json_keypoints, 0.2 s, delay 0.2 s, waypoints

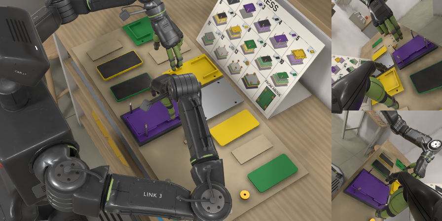R 400 -36 133, 8 1 -100, 4 100 1, 84, tips 15 -2 124, 23 97 125, 7 97 125, -10 41 65, -22 39 59. L 514 141 110, 3 0 -100, -9 100 -1, 92, tips 15 7 125, 24 -100 126, 6 -101 125, -10 -40 65, -21 -39 60. Base. Camera 3 -709 1191, 30 50 -81, 86 -52 0
{"right": {"points": [390.0, -36.5, 252.8, 397.7, -87.8, 132.7, 402.2, 16.1, 133.6], "thumb": [15.0, -2.5, 124.4], "index": [23.4, 96.6, 125.3], "middle": [6.7, 96.5, 125.0], "ring": [-9.8, 40.5, 65.2], "little": [-21.6, 38.8, 59.4]}, "left": {"points": [510.0, 141.4, 229.7, 508.8, 196.8, 109.3, 519.2, 85.1, 110.1], "thumb": [15.0, 6.8, 124.6], "index": [23.7, -100.3, 125.5], "middle": [6.4, -100.5, 125.1], "ring": [-9.9, -39.8, 65.4], "little": [-21.0, -38.9, 59.5]}, "base": [0.0, 0.0, 0.000]}

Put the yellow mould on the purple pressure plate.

{"right": {"points": [413.3, -131.2, 249.4, 414.0, -183.0, 129.3, 424.4, -79.3, 129.9], "thumb": [14.9, -2.5, 124.3], "index": [23.4, 96.7, 125.3], "middle": [6.6, 96.7, 125.0], "ring": [-9.9, 40.6, 65.3], "little": [-21.3, 38.9, 59.3]}, "left": {"points": [551.5, 96.3, 205.7, 556.0, 151.7, 85.6, 560.0, 39.7, 86.3], "thumb": [15.2, 7.1, 124.6], "index": [23.7, -101.1, 125.4], "middle": [6.4, -101.2, 125.1], "ring": [-9.9, -39.6, 65.2], "little": [-21.4, -39.1, 59.3]}, "base": [-0.3, 0.0, 0.000]}
